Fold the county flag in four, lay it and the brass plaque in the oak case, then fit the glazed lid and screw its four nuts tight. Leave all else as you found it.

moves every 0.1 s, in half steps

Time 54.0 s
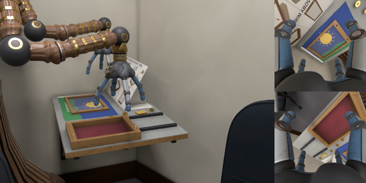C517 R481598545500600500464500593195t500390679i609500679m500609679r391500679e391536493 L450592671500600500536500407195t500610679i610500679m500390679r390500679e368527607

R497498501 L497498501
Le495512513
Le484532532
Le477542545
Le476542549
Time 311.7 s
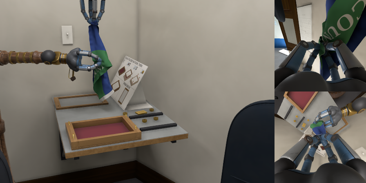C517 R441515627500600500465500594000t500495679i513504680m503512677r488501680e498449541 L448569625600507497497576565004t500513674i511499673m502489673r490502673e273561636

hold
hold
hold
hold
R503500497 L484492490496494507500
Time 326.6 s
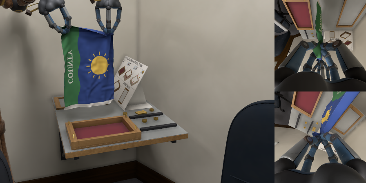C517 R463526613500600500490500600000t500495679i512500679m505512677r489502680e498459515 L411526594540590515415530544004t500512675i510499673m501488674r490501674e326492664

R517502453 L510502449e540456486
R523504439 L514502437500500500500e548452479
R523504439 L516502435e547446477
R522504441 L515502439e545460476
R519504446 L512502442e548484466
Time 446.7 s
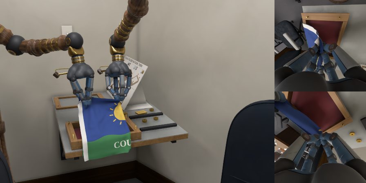C517 R478604572506592461594508533000t500489679i511497678m504509679r491504678e500475520 L439604557518597481411524539003t500511682i510497684m500488684r490503684e336548621

R481498548504500501500e504510532 L478500551509500503500
R482498550507500502500e502510533 L479500548509500503500
R479498548 L479498546510500505500
R480498544504500501500 L478500544508500506500
R483498541504500501500 L481500539507500504500
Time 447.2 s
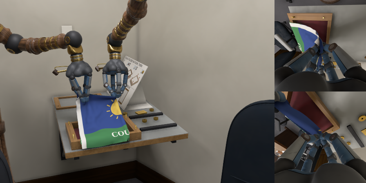C517 R473604585504593464594508533000t500489679i511497678m504509679r491504678e500478530 L434604571515598489411518541003t500511682i510497684m500488684r490503684e332546626

R491498524 L487500525
hold
hold
hold
R499496498
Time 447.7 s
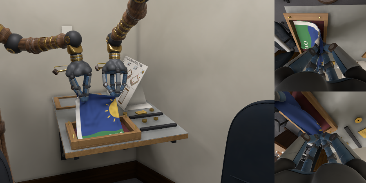C517 R472604587504594465594508533000t500489679i511497678m504509679r491504678e500480532 L434604573514598490410517541003t500511682i510497684m500488684r490503684e331546628

hold
hold
hold
R495502504509500501500 L495502504505498503500
R492508509514498506500 L494510508510498505500
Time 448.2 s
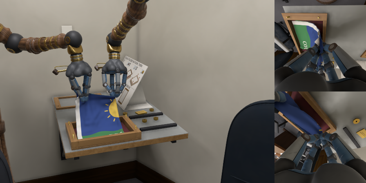C517 R471605588503595469594508534000t500489679i511497678m504509679r491504678e500480530 L433605574513599493410515541003t500511682i510497684m500488684r490503684e331546628

R496522499516496505500 L496524499512500507500
R500534487516496505500 L500536487514500506500
R504540478516496505500e493524448 L504542478514498506500
R506540471514496506500e492518446 L506542471516498505500
R508538464514496504500e490516438 L508538464516500505500
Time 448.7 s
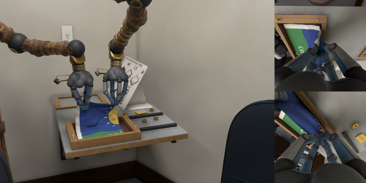C517 R472615584498598482592509538000t500489679i511497678m504509679r491504678e499485518 L434615570507600506409504541003t500511681i510497684m500488684r490503684e339545621

R510536457513496502500e487516435 L510534457516500505500
R509534455513496502500e485514436 L509534453516500504500
R511532455511496501500 L509534453514500504500
R512530457511498501500 L510532457514500504500
R511530459509498501500 L512532457513498502500
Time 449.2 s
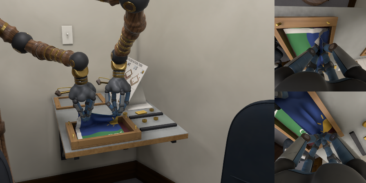C517 R476625573496600492591507542000t500489679i511497678m504509679r491504678e495489501 L438625559502598520409493541003t500511681i510496684m500488684r490503684e351542607

R511530461508498500500 L512530457513500502500
R510528464508498500500 L509528460511500503500
R508524466 L507526462507500502500
R508520470504498499500 L507522467504500501500
R507518475504498499500 L508518470
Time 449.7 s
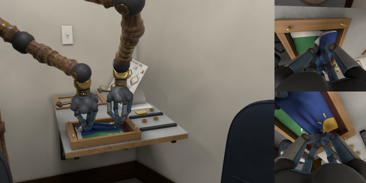C517 R478632565496600497590505544000t500489679i511497678m504509679r491504678e490491491 L440632551499596527409487540003t500511681i510496684m500488685r490503684e358540591

R507518475504500499500e492500481 L508518470502500499500
R507518475504498499500e493500483 L508518470502500499500
R507516475504498499500 L508516470502500499500
R505510482 L502508480
hold
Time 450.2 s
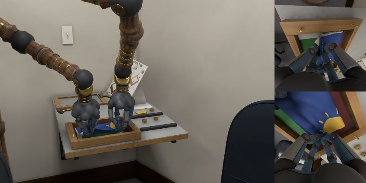C517 R481637559497600500589503545000t500489679i511497678m504509679r491504678e488492486 L443637544498596529409486539003t500511681i510496684m500488685r490503684e362539581

hold
hold
hold
hold
R500498492501500498500 L500502492
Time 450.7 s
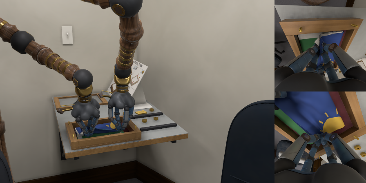C517 R481637559497600500589503545000t500489679i511497678m504509679r491504678e488492486 L443637544498596529409487539003t500511681i510496684m500488685r490503684e361539581

R500498487501500496500 L502504485496500499500
R502498485501500496500 L503504482494500500500
R502500485501500496500 L502502487494500500500
R501500489 L500500492
hold
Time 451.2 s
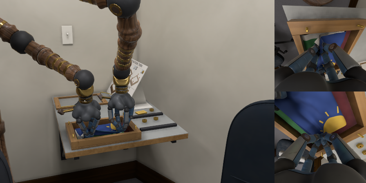C517 R481637556500600500590500545000t500489679i511497678m504509679r491504678e486492483 L444638541498597525409488540003t500511681i510496684m500488685r490503684e362539579

R498498499
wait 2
Rm496469477r530496478 Lt500472482i460504475m500541474r541497474
Rt500514490i480503485m496479484r520496485 Lt500483488i469504481m500533480r532497480
Rt500499496i499503495m496501496r500496495 Lt500501496i493504492m500508491r507497492
Rt500488500i512503500m496514500r485496501 Lt500511498i512504495m500496492r488497495
Rt500487501i515503502m496516501r484496501 Lt500513500i510503494m500486495r484497496
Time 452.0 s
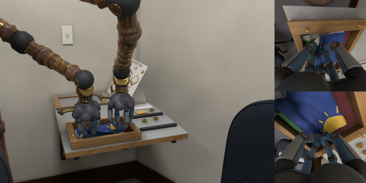C517 R481637556500600500590500545007t500485677i512498675m502512677r488502676e486492483 L444638541498597525409488540008t500515679i512499682m500487682r489503681e362539579

Rt500487502r484497503 Lt500514500i521502499m500482497r480496498
Rt500495501i507501502r493499501 Lt500506499i511500500m500486500r486498499
Rt500499500r498500501 Lt500501499i505500501m500496501r497500500
Rt500502500m500502501r501500500 Lt500498500
Li498500500m500503501r504501501
